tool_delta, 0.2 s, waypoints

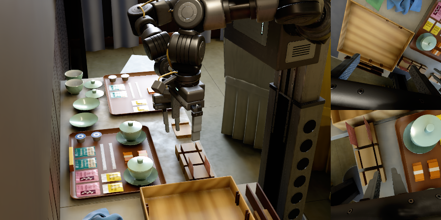R 23 814 1329, 10 94 -32, -98 3 -20, 24. L 51 604 1003, 0 100 0, -39 0 92, 110. Base. Camera 949, 0 49 87, 100 0 0

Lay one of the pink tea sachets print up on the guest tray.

R559481516497501499500 L500500500
